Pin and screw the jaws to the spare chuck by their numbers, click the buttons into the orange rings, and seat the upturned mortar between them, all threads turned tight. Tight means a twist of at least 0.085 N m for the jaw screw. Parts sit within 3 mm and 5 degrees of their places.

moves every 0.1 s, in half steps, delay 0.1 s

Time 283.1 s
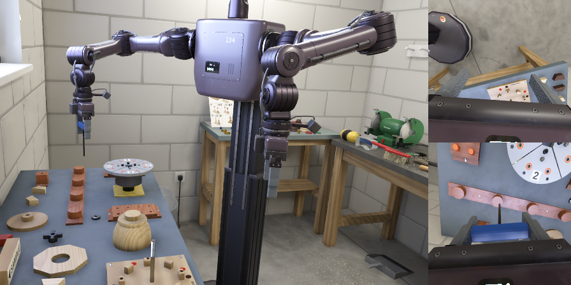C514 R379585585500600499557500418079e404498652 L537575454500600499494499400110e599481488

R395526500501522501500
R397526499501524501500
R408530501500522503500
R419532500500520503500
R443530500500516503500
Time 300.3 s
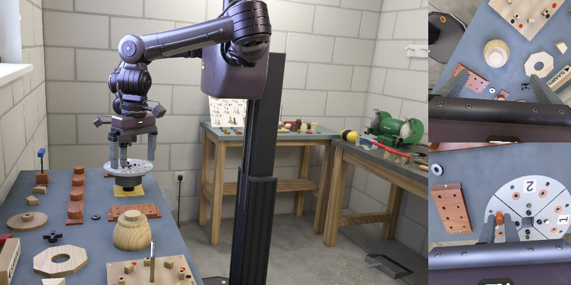C514 R424604564500600500469500595016e422506632 L450575483500600499436500423110e520481474

R503512503
R502510504
R502510504
R502512504
R500514503
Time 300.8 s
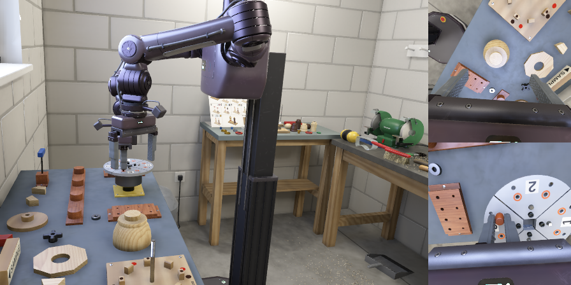C514 R424607564500600500469500595016e422507632 L451575483500600500436500423110e520481474

R500518503
R500520503
R502522504
hold
hold
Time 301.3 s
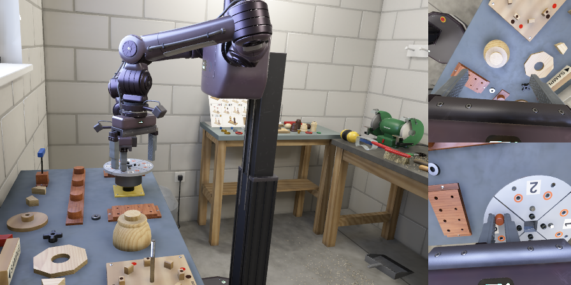C514 R424608564500600500469500595016e422508631 L451575483500600500436500423110e519481474

R502510504
R502506504
R502500504
R502498504
R502496504
hold
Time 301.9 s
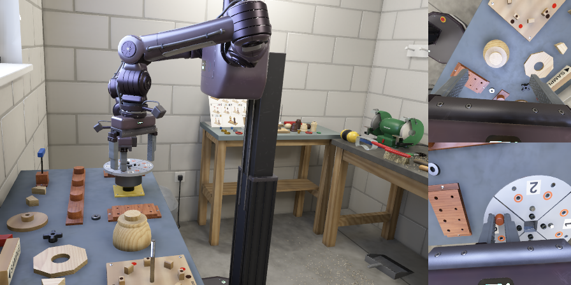C514 R424608564500600500469500595016e422508632 L450576483500600500436500423110e520481474

hold
R503496503500500500512
hold
hold
hold
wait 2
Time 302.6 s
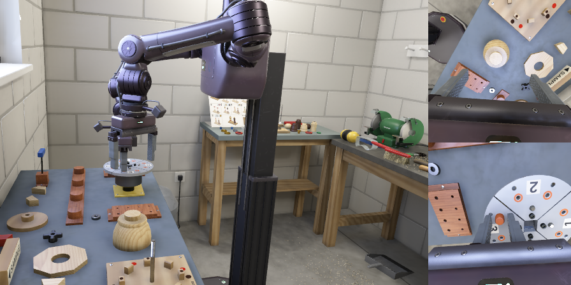C514 R424608564500600500469500595028e422508632 L450575483500600500436500423110e520481474

R500490503
R500476503
R501466514
R500464533
R498468557
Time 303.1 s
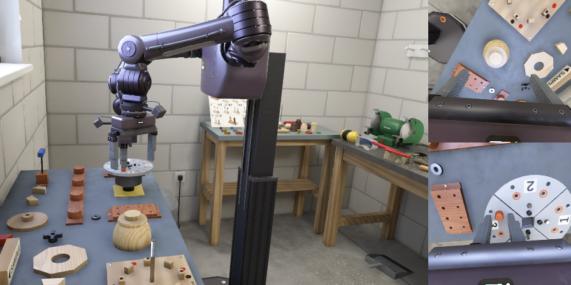C514 R424604565500600500469500595028e421506633 L450576483500600500436500423110e520481474

R499478582
R499488598
R497498602e494490585
R496506601e499490588
R496510601e506496586
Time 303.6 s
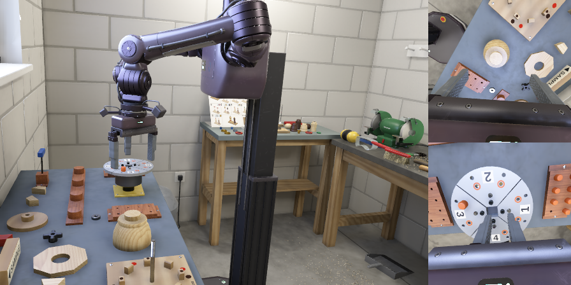C514 R423599587500600500469500595028e418502655 L450575483500600500436500423110e520481474

R497516599e512498586
R497520599
R497524599
R497530596
R497538594
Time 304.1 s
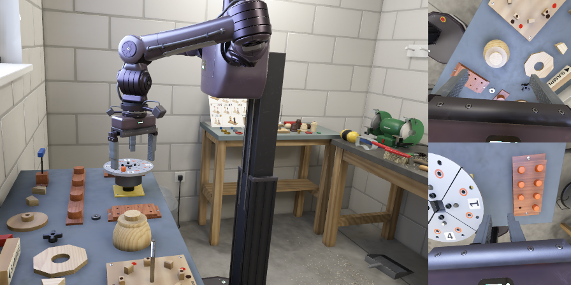C514 R422604616500600500469500595028e424501684 L450575483500600500436500423110e520481474

R498546589
R499552577
R498558560
R498554541e506512505
R500542521e498512493
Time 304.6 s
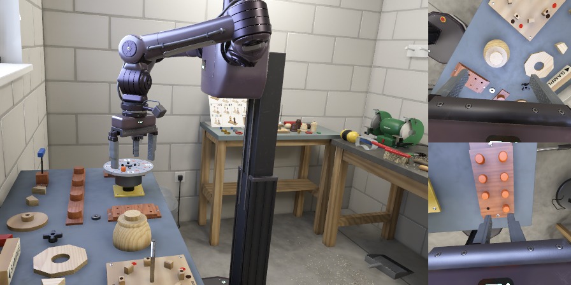C514 R421619637500600500469500595028e430505696 L450575483500600499436500423110e520481474

R500526506
hold
R501500501
hold
hold
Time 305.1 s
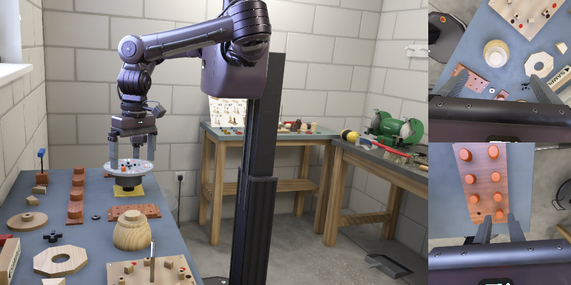C514 R421624638500600500469500595028e430506696 L450575483500600500436500423110e520481474

R501508501
R501518501
R501524501
R501524501
R503518500
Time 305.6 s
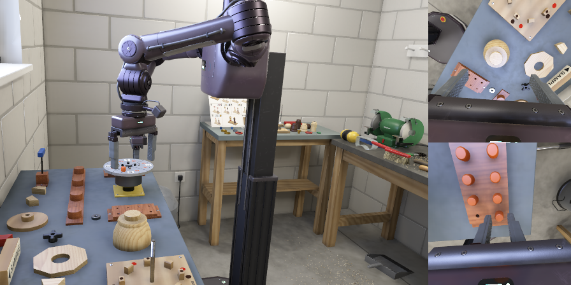C514 R421627638500600500469500595028e430508694 L450575483500600500436500423110e520481474

R503512503
hold
R501500501
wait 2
R501498501500500500472
hold
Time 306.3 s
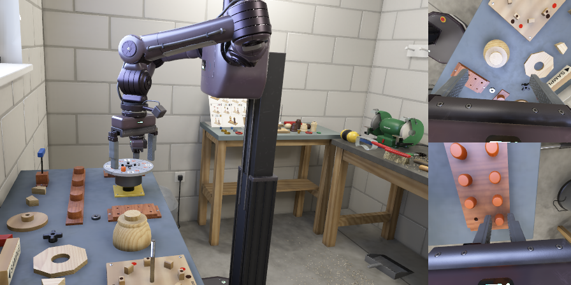C514 R421630638500600500469500595028e430510693 L450575483500600500436500423110e520481474

hold
hold
hold
hold
R501498501
R501484501
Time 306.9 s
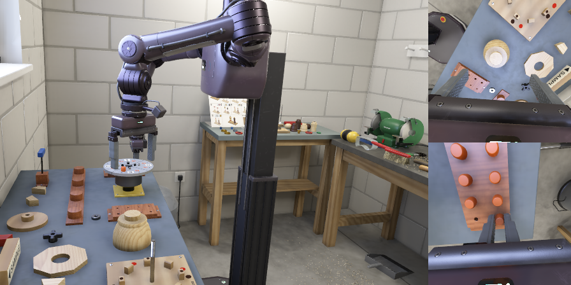C514 R421630638500600500469500595016e430510693 L450575483500600499436500423110e520481474

R501466501
R504446493
R507432480
R510428461
R515430441e475478465
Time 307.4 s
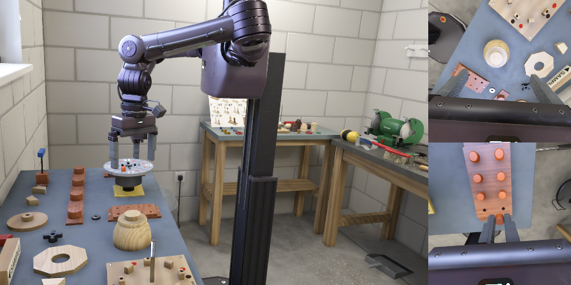C514 R422617635500600500469500595016e430505696 L450575483500600499436500423110e520481474

R517438427e466478445
R518446417
R521456414
R522464412
R522470410
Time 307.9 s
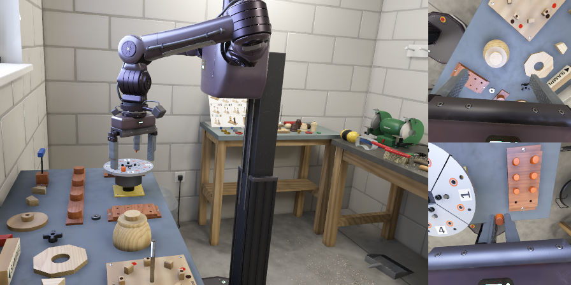C514 R427601610500600500469500595016e421501677 L450576483500600500436500423110e520481474

R523476408
R523482408
R522486407e492500404
R523494405e498496400
R523502408e507492396
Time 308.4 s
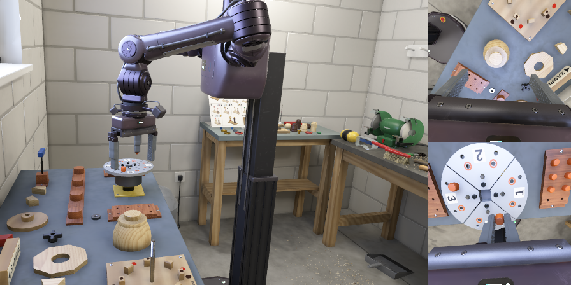C514 R432597587500600500469500595016e418501656 L450576483500600499436500423110e520481474

R519514418e513498407
R516524434e516510428
R510530461
R505528483
R503516497
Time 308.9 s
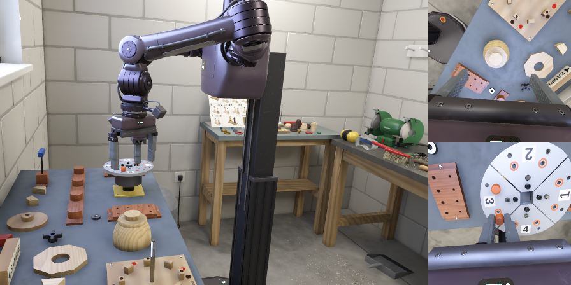C514 R436604568500600500469500595016e421503633 L450576482500600500436500423110e520481474

R500504503
hold
hold
R501504501
R501510501
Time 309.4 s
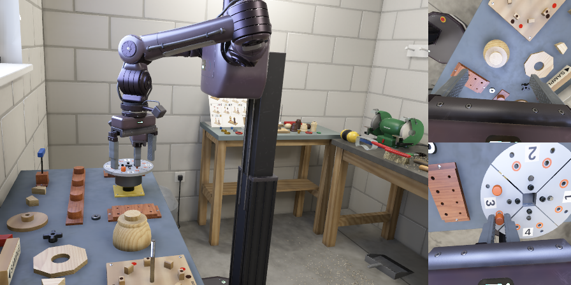C514 R436605568500600500469500595016e421504633 L450575483500600500436500423110e520481474

R502510504
R502510504
R502510504
R500512503
R500514503
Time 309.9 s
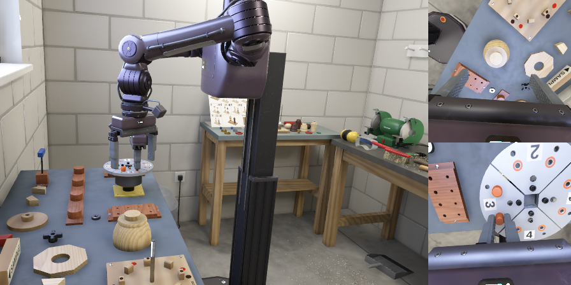C514 R436607568500600500469500595016e421505633 L451575483500600499436500423110e520481474

R500518503
R500522503
R500522503
R502522504
hold
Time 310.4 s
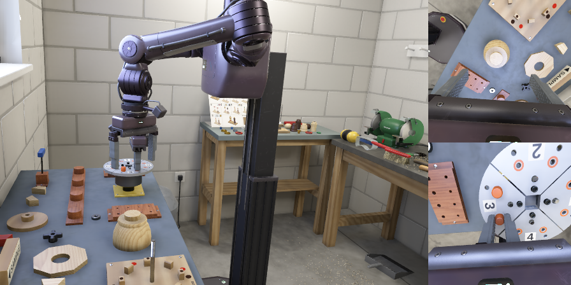C514 R436608568500600500469500595016e422506632 L451575483500600500436500423110e519481474

R502510504
R502506504
R502500504
R500496503
hold
hold
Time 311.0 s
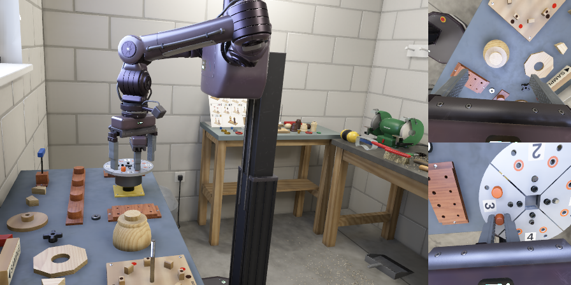C514 R436608568500600500469500595016e422506633 L450576483500600500436500423110e519481474

R501496501500500500512
hold
hold
hold
hold
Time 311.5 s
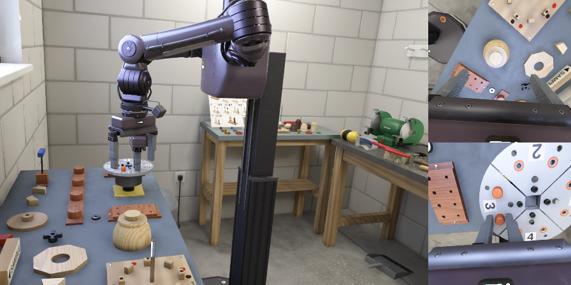C514 R436608568500600500469500595028e422506633 L450575483500600500436500423110e520481474

hold
R502490504
R502474504
R498464514
R491462532
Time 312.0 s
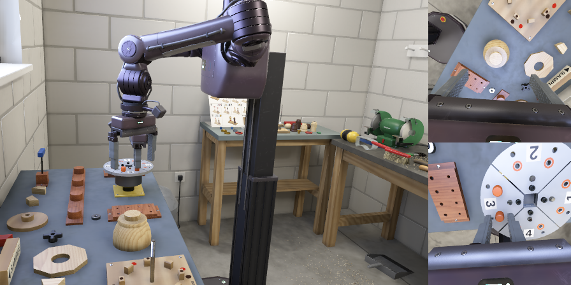C514 R436603569500600500469500595028e421504634 L450575483500600500436500423110e520481474

R482466556
R475474579
R471486592
R469496598e494482588
R467506597e501486584
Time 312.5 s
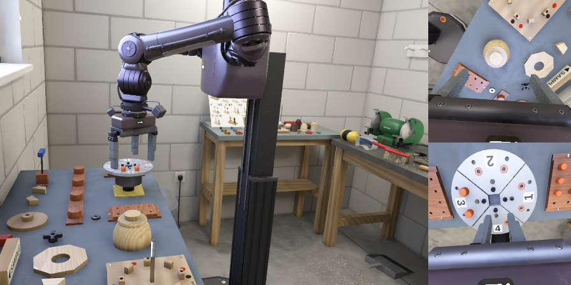C514 R428598590500600500469500595028e417498656 L450575483500600500436500423110e520481474

R469512592e506492583
R471522592
R471532592
R471544587
R473556578
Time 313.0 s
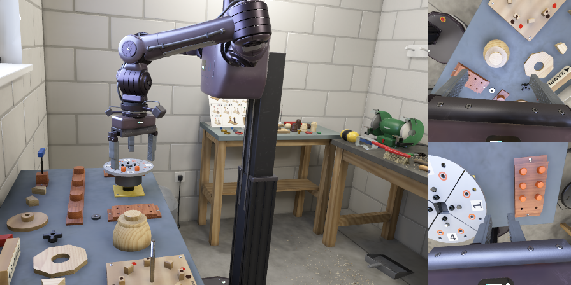C514 R421604612500600500469500595028e420498675 L450575483500600500436500423110e520481474

R480564565
R486568546
R492562527e501524496
R498546514
R502526504
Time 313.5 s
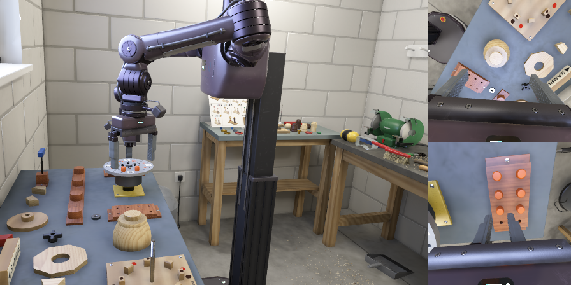C514 R416621625500600500469500595028e423504683 L450575483500600499436500423110e520481474

R501510501
hold
hold
R501508501
R501518501
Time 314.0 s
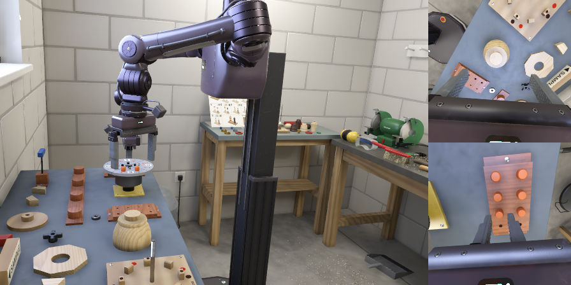C514 R416624625500600500469500595028e423506682 L450575483500600500436500423110e520481474

R503524503
R501522501
R501518501
R503512503
hold
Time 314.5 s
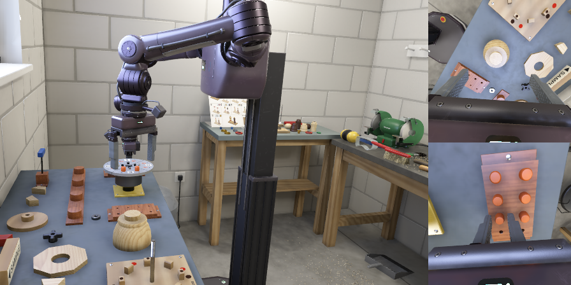C514 R416630625500600500469500595028e423510680 L450575483500600500436500423110e520481474

hold
hold
R501498501499500501472
hold
R500500503500500500500
hold
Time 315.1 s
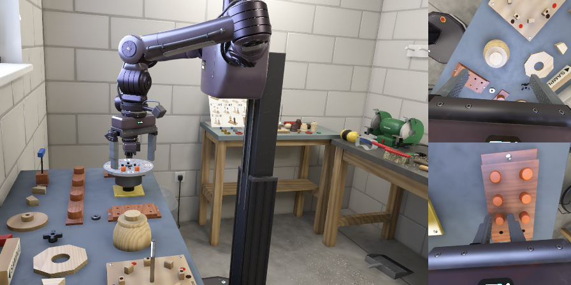C514 R416630625500600500469500595021e423510680 L450575483500600500436500423110e520481474

hold
hold
R501490501
R501474501
R503450497
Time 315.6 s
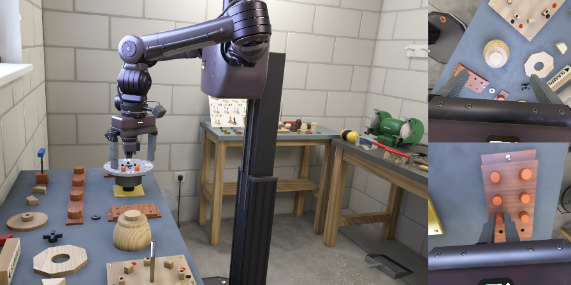C514 R416628625500600500469500595016e423508681 L450575483500600500436500423110e520481474

R507428493
R516416479
R525414463e489458485
R534422444
R540436431
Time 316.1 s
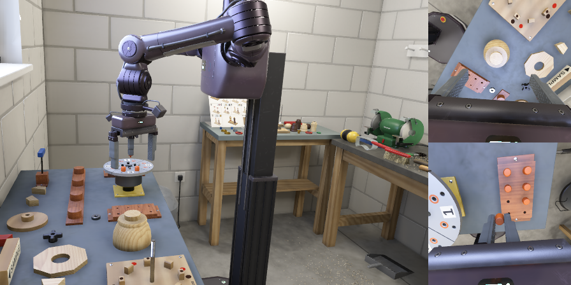C514 R421606617500600500469500595016e422498680 L451575483500600499436500423110e520481474

R546450421
R549462415
R552476412
R553488411
R552502415
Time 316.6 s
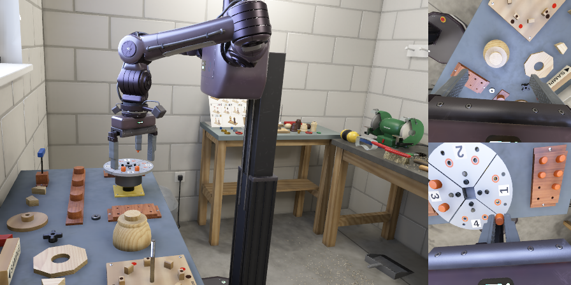C514 R432598595500600500469500595016e418498663 L450575483500600500436500423110e520481474

R547518424e505520410
R535526443e509522430
R521530470e508518458
R509524490e505512480
Re502506491
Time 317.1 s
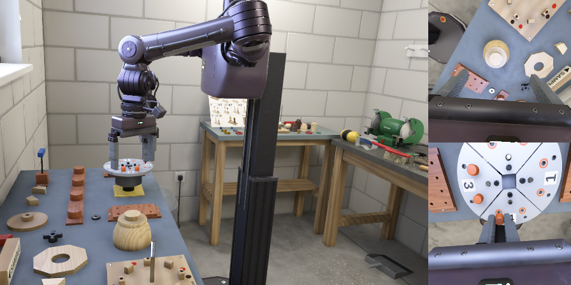C514 R442603579500600500469500595016e419503642 L451576482500600500436500423110e520481474

hold
hold
hold
R501506501
R500512503
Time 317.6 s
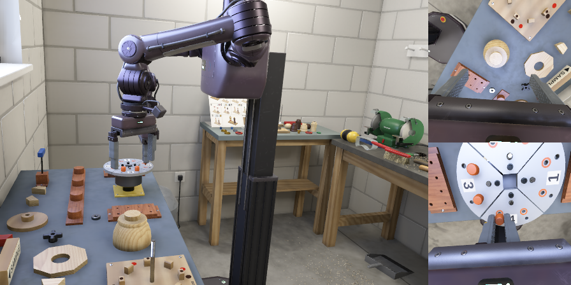C514 R442604579500600500469500595016e419503642 L450575483500600500436500423110e520481474

R500512503
R500510503
R503510503
R503512503
R503514503
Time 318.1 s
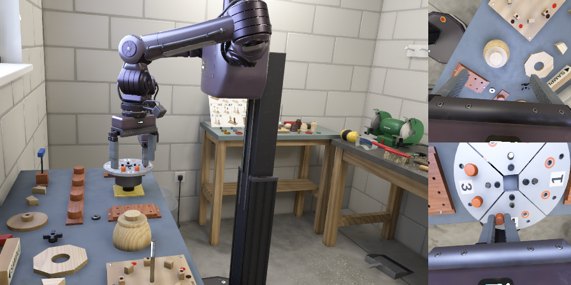C514 R441607579500600500469500595016e419505641 L451575483500600499436500423110e520481474

R503518503
R503520503
R503520503
hold
hold
R503510503
